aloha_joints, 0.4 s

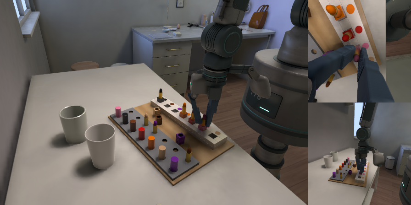R joints -7 38 130 0 12 -60, 430 51 60, 0 0 -100, -92 39 0, 12. Torso joints 248. Base. Camera 765 482 419, -31 -81 -50, -94 34 3
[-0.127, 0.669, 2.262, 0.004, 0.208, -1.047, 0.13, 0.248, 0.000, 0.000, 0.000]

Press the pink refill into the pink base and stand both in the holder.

[-0.127, 0.669, 2.261, 0.003, 0.209, -1.047, 0.30, 0.248, 0.000, 0.000, 0.000]
